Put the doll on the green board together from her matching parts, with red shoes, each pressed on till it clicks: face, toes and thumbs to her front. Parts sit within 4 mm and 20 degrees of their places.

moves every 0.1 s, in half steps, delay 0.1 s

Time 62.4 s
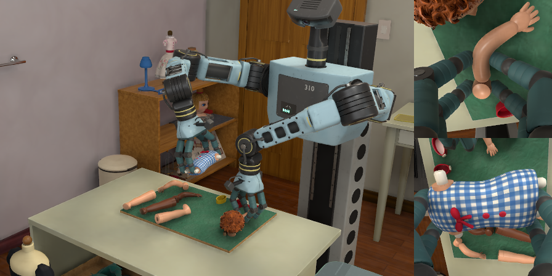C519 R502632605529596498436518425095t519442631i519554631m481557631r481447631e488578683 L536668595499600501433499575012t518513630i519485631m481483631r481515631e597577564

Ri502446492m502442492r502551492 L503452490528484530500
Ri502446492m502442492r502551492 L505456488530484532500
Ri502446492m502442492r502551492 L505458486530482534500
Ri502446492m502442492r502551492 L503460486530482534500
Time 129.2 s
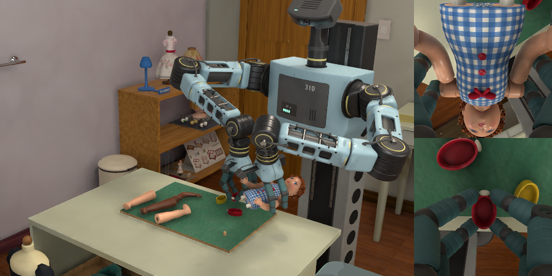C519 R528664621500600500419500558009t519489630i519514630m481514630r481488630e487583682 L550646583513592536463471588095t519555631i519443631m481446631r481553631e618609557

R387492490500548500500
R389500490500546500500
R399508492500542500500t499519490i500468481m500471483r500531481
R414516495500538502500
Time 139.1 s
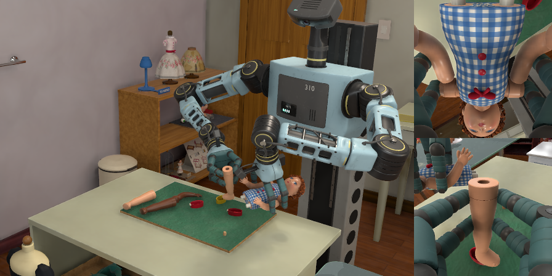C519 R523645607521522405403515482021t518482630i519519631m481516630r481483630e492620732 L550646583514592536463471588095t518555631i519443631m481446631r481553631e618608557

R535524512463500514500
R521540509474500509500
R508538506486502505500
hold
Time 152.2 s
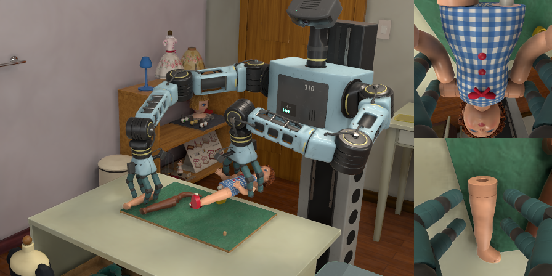C519 R459670625504600505570500429041t519472630i519528631m481528631r481472631e483597693 L533647602510598516444492582095t519555631i519443631m481446631r481553631e598608564

R502500502
hold
hold
Rt500504500i500495500m500495500r500505500
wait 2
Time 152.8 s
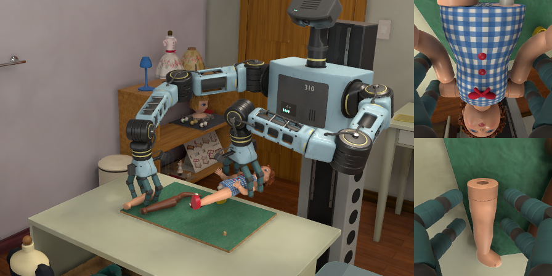C519 R459671625504600505570500429037t519473630i519527631m481527631r481473631e483598693 L533647602510598516444492582095t519555631i519443631m481446631r481553631e598608564

Rt500504500i500495500m500496500r500505500
Ri500495500m500496500r500504500
Rt500504500m500496500r500504500
Rt500504500i500495500m500496500r500504500
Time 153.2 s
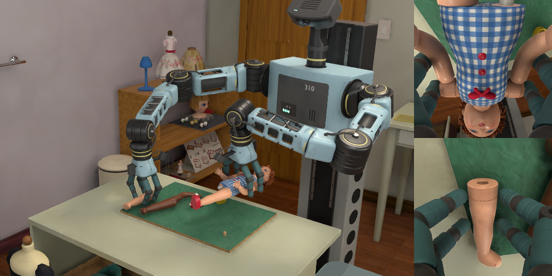C519 R459671625504600505570500429027t519478630i519521631m481522631r481479631e483598693 L533647602510598516444492582095t519555631i519443631m481446631r481553631e598608564

Rt500499500i500501500m500496500r500504500
Rm500496500r500504500
Rt500498500m500496500r500499500
Rt500506499i500489497m500492497r500509497
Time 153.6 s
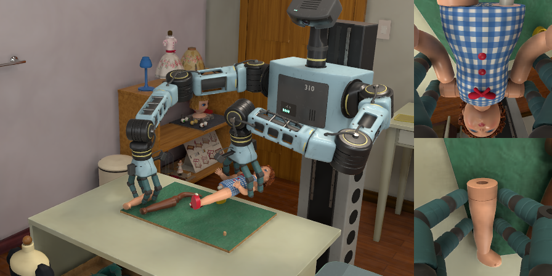C519 R459671625504600505570500429028t519477631i519522631m481519631r481481631e483598693 L533647602510598516444492582095t519555631i519443631m481446631r481553631e598608564

Rt500518494i500472488m500475488r500525488
Rt500528487i500460476m500463476r500539476
Rt500529486i500459474m500461474r500541473
Rm500461474
Rt500527487
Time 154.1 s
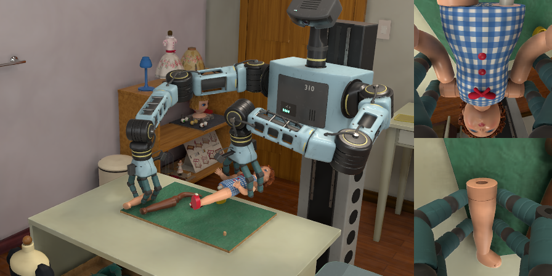C519 R459671625504600505570500429021t518481630i519518630m481516630r481483630e483598693 L533647602510598516444492582095t519555631i519443631m481446631r481553631e598608564

R502494500
R502476500
R502456502500502496500
R504444504501510486500
R506442508501518476500
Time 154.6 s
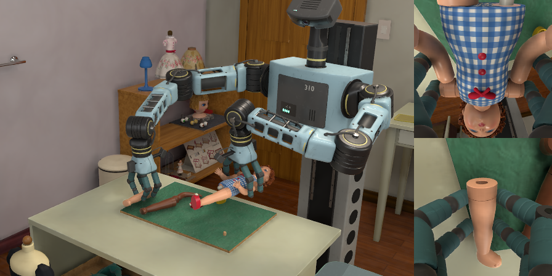C519 R459666626506600505569499428021t518481630i519518630m481516630r481483630e483596693 L533647602510598516444492582095t519555631i519443631m481446631r481553631e598608564

R509444510502524466500
R511448513502528462500
R515452515502530458500
R519456519502530458500
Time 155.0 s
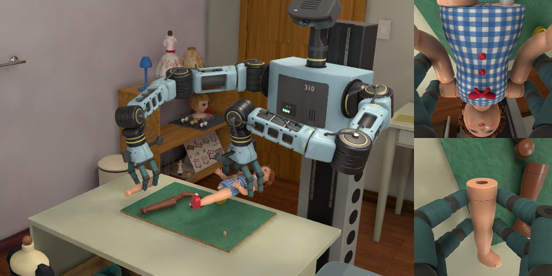C519 R460659627523597504559489420021t518481630i519518630m481516630r481483630e483595693 L533647602510598516444492582095t519555631i519443631m481446631r481553631e598608564

R521458521502530458500
R523458521502530458500
R527460521502530458500
R529462518502530458500
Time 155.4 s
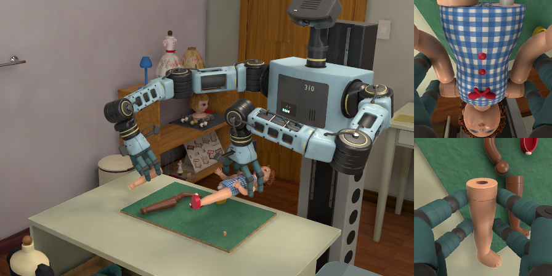C519 R464652630544590499541478411021t518481630i519518630m481516630r481483630e483595693 L533647602510598516444492582095t519555631i519443631m481446631r481553631e598608564

R533464516502530458500
R537466512502530458500
R540472508502528458500
R546476503502528458500
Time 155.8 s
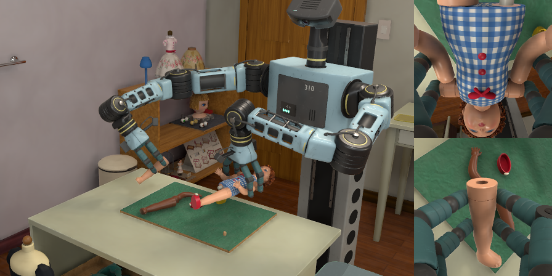C519 R469647632563577490520472406021t518481630i519518630m481516630r481483630e482597697 L533647602510598516444492582095t519555631i519443631m481446631r481553631e598608564

R546482497504530458500
R548486493502530456500
R547492489502530456500
R549496485502530456500
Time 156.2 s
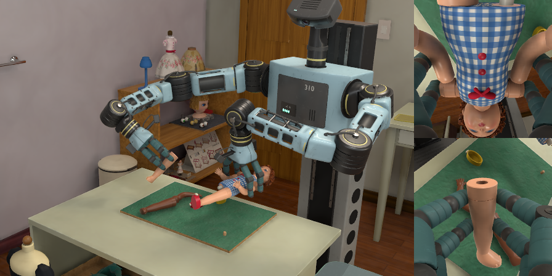C519 R477644631578559478496471404021t518481630i519518630m481516630r481483630e482602702 L533647602510598516444492582095t519555631i519443631m481446631r481553631e598608564

R549498485502530458500
R551498483502530458500e502524530
R549498483502530458500
R549498483502530458500
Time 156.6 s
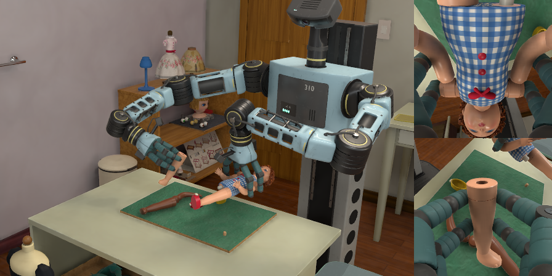C519 R484643628584543467477475406021t518481630i519518630m481516630r481483630e482605706 L533647602510598516444492582095t519555631i519443631m481446631r481553631e598608564

R549500483502530458500
R549500483502532458500
R551502483502532458500
R549504485502532458500
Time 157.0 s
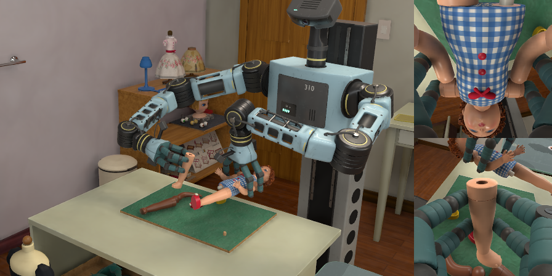C519 R492643624585522452454485412021t518481630i519518630m481516630r481483630e484610714 L533647602510598516444492582095t519555631i519443631m481446631r481553631e598607564

R547512485502530458500
R543520486502528460500
R533534490502522470500
R522542495501516480500
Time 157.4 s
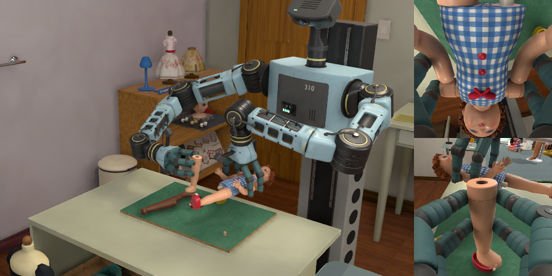C519 R498645622580506440441496420021t518481630i519518630m481516630r481483630e485613719 L533647602510598516444492582095t519555631i519443631m481446631r481553631e598607564

R512536497
R506522500
hold
R504502500500500500500
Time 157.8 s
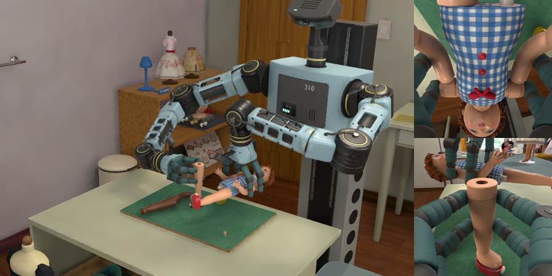C519 R500650621577501436436500423021t518481630i519518630m481516630r481483630e487617720 L533647602510598516444492582095t519555631i519443631m481446631r481553631e598607564

Ri500459473r500539474
R502498500
hold
R504504498500502498500
R508508496500504498500
R508512496500506498500
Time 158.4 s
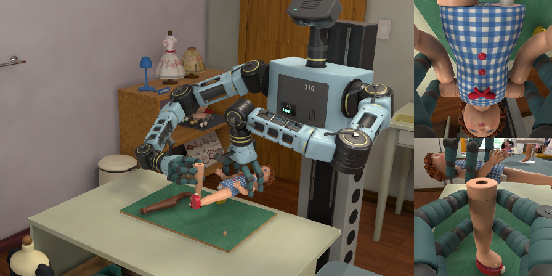C519 R500650621577501436436500423021t518481630i519518630m481516630r481483630e487618720 L533647602510598516444492582095t519555631i519443631m481446631r481553631e598607564

R506512498500504498500
R504512500
R502512500
R502512500
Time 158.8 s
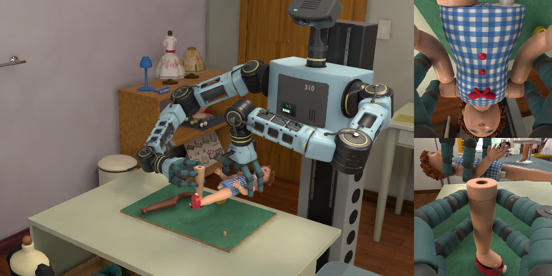C519 R501652621576499435435501424021t518481630i519518630m481516630r481483630e488619720 L533647602510598516444492582095t519555631i519443631m481446631r481553631e598607564

R502514500
R504514500
R504516500
R502516502
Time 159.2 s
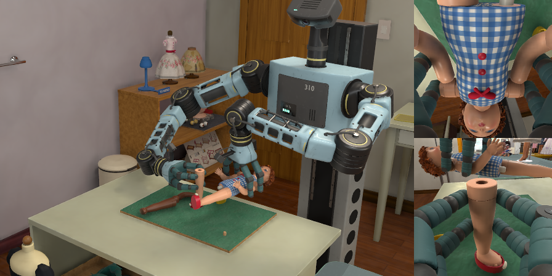C519 R501654621576499435435501424021t518481630i519518630m481516630r481483630e488620719 L533647602510598516444492582095t519555631i519443631m481446631r481553631e598607564

R502516502
hold
hold
hold
